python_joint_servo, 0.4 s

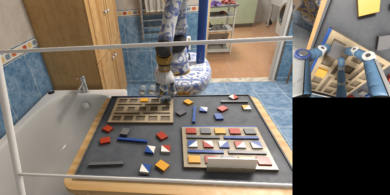R joints -22 12 -35 138 13 32 -24, 350 -55 49, 0 0 -100, 100 1 0, 30, tips 0 -35 147, 14 9 146, -14 9 146. Torso joints 471. Base. Camera 1232 -4 593, -84 -14 -52, -12 99 -8
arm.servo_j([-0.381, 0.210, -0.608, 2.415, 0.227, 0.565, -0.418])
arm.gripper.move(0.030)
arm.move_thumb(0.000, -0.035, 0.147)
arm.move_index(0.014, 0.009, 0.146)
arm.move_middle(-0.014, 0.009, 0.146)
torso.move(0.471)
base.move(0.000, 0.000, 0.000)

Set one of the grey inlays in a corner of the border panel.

arm.servo_j([-0.391, 0.252, -0.600, 2.414, 0.227, 0.540, -0.392])
arm.gripper.move(0.015)
arm.move_thumb(0.000, -0.029, 0.146)
arm.move_index(0.010, 0.006, 0.144)
arm.move_middle(-0.010, 0.006, 0.144)
